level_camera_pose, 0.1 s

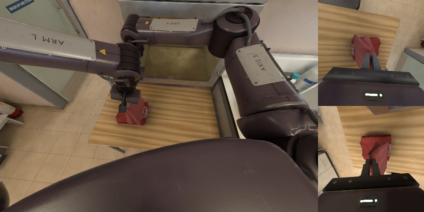R -154 448 406, -26 96 -4, 96 26 -7, 7. L -161 445 273, -26 96 7, -96 -27 7, 7. Base. Camera 740, 0 86 51, 100 0 0
R462612352474596496596526493007 L460611318474596507404473507007 B500500500

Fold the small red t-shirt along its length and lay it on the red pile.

R462612352474596496596526493006 L460611318474596507404473507005 B505506501
